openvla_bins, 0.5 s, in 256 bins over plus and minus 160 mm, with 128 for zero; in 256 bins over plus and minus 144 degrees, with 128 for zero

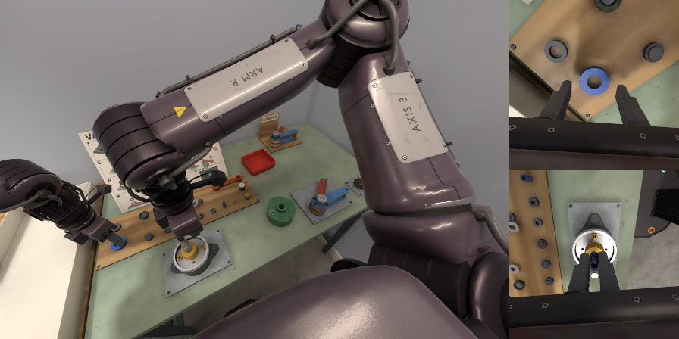R -148 144 409, 0 69 72, 52 62 -59, 11. L -440 214 522, 0 69 72, 95 23 -22, 57. Base. Camera 571, 0 -69 -72

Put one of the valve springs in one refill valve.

127 158 157 128 128 128 0 128 128 128 128 128 128 132 128 128 128
